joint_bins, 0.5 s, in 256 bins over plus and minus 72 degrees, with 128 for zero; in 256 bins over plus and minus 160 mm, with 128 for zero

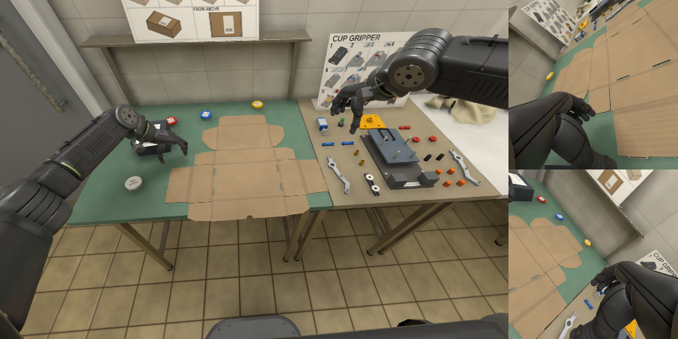R joints 124 61 -122 109 83 -54 37, 541 -259 1108, -3 -1 -100, 97 23 -3, 66, tips 13 0 104, 18 78 105, 3 79 105, -10 79 102, -24 81 89. L joints 63 34 -62 53 90 -64 -51, 640 232 909, -4 6 -100, -51 86 7, 66, tips 13 0 104, 18 -78 105, 3 -79 105, -10 -79 102, -24 -81 89. Torso joints 772. Base. Camera 131 -6 1437, 63 -5 -77, -7 -100 0

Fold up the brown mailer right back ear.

93 113 137 91 158 148 61 192 128 130 128 128 126 128 128 125 128 128 128 128 129 126 129 128 128 128 128 128 128 128 192 128 126 128 128 130 128 128 131 128 128 128 128 129 130 128 128 128 128 128
